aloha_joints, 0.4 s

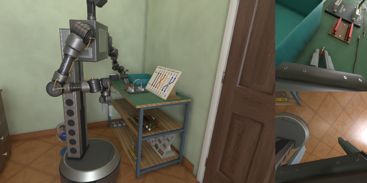R joints -29 9 -3 133 -34 -100 6, 225 -274 805, 11 -19 -98, 56 -80 22, 110. L joints 12 70 -108 38 62 48 -90, 264 661 799, 48 -52 -71, -73 -68 0, 15. Torso joints 833. Base. Camera 459 -1265 1265, -3 96 -28, 100 5 5
[0.212, 1.222, -1.878, 0.669, 1.077, 0.840, -1.563, 0.14, -0.510, 0.156, -0.053, 2.317, -0.599, -1.742, 0.105, 1.00, 0.833, 0.000, 0.000, 0.000]

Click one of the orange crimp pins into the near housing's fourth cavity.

[0.204, 1.203, -1.861, 0.649, 1.066, 0.845, -1.567, 0.14, -0.509, 0.156, -0.055, 2.317, -0.600, -1.744, 0.107, 1.00, 0.833, 0.000, 0.000, 0.000]
